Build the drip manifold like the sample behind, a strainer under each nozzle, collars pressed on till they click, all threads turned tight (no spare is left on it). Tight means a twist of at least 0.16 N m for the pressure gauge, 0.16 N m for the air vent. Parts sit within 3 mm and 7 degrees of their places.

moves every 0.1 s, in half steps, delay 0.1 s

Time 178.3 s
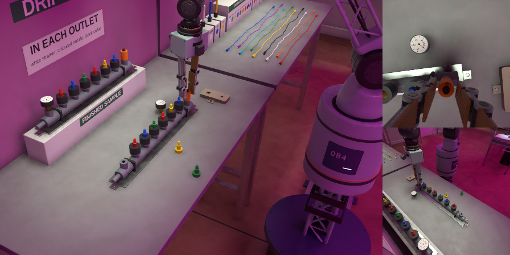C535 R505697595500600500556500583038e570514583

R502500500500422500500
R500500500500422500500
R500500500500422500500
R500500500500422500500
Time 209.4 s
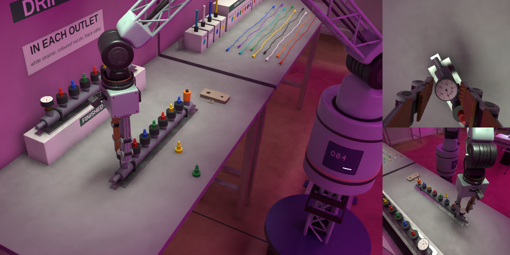C535 R456696499500600500443500582051e546541528

R500500500500420500500
R500500500500420500500
R500500500500422500500
R500500500500420500500
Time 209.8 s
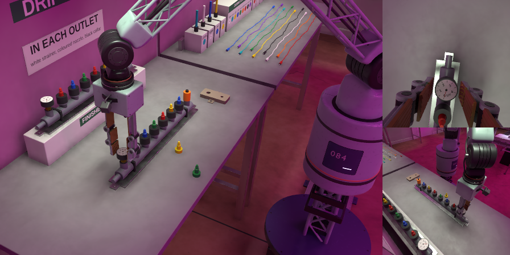C535 R456696499500600500406500533051e546541528

R500500500500420500500
R500500500500420500500
R500500500500420500500
R500500500500422500500
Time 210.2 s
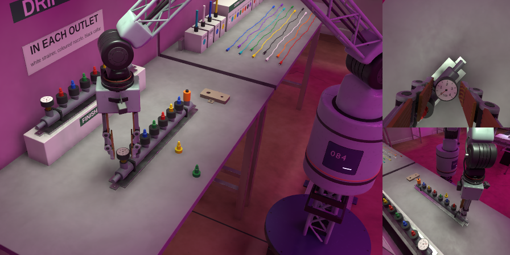C535 R456696499500600500404500472051e546541528

R500500500500422500500
R500500500500420500500
R500500500500420500500
R500500500500420500500
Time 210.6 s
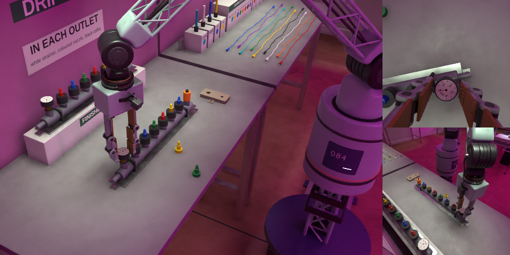C535 R456696499500600500438500422051e546541528

R500500500500420500500
R500500500500420500500
R500500500500422500500
R500500500500436500500
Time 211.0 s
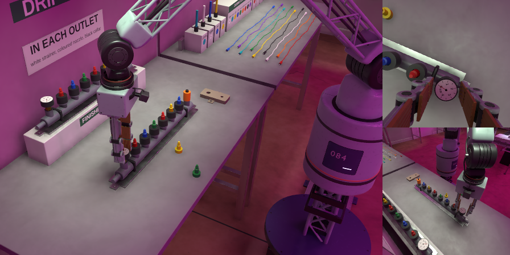C535 R456696499500600500495500400051e546541528

R500500500500468500500
hold
hold
R500500500500500500480
hold
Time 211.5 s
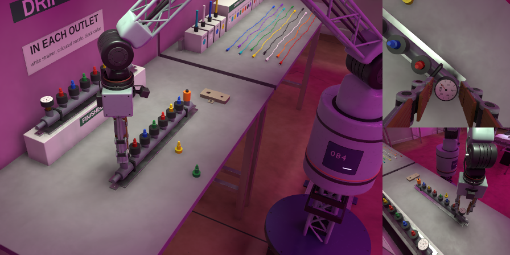C535 R456696499500600500509500400051e546541528

hold
hold
hold
hold
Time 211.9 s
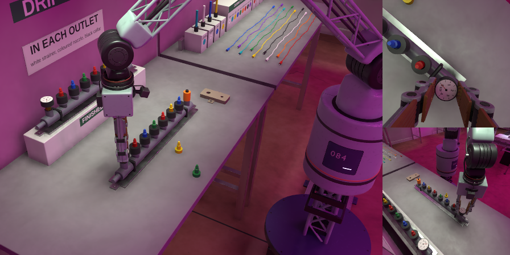C535 R456696499500600500509500400040e546541528

R500500500500516500500
R500500500500548500500
R500500500500572500500
R500500500500580500500
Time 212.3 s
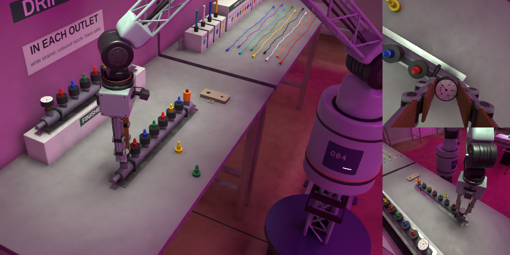C535 R456696499500600500477500403040e546541528

R500500500500580500500
R500500500500580500500
R500500500500580500500
R500500500500580500500
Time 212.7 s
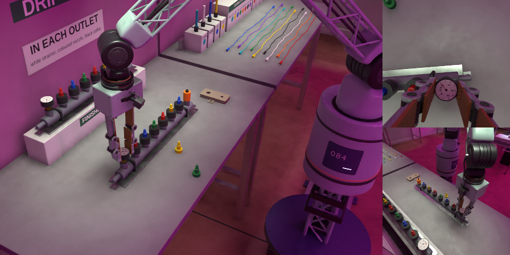C535 R456696499500600500430500429040e546541528

R500500500500580500500
R500500500500580500500
R500500500500580500500
R500500500500580500500
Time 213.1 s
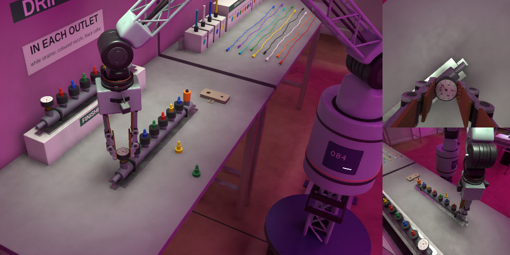C535 R456696499500600500400500490040e546541528

R500500500500580500500
R500500500500578500500
R500500500500580500500
R500500500500580500500
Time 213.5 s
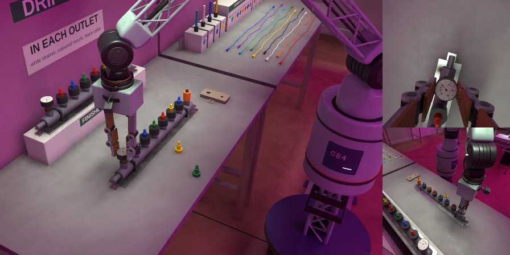C535 R456696499500600500410500543040e546541528

R500500500500580500500
R500500500500580500500
R500500500500580500500
R500498500500580500500
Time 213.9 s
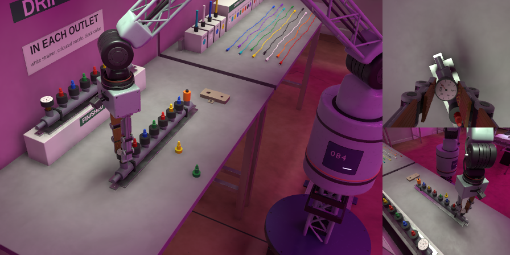C535 R456696499500600500452500588040e546541528

R500498500500580500500
R500498500500580500500
R500498500500580500500
R500498500500578500500
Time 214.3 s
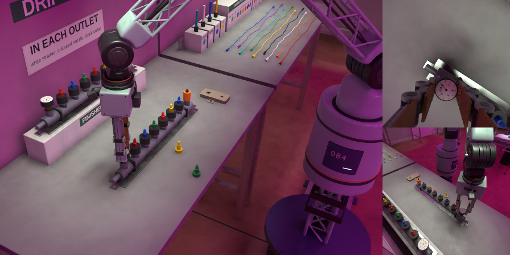C535 R456696499500600500512500599040e546541528

R500498500500580500500
R500498500500580500500
R500498500500580500500
R500498500500580500500
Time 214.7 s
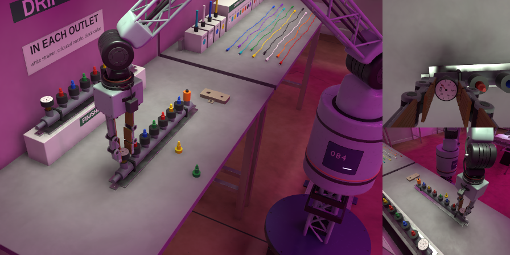C535 R456696499500600500573500569040e546541528

R500498500500580500500
R500498500500580500500
R500498500500580500500
R500498500500578500500
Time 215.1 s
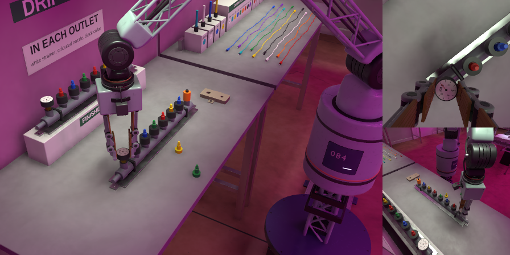C535 R456696499500600500599500513040e546541528

R500498500500580500500
R500498500500580500500
R500498500500580500500
R500498500500580500500
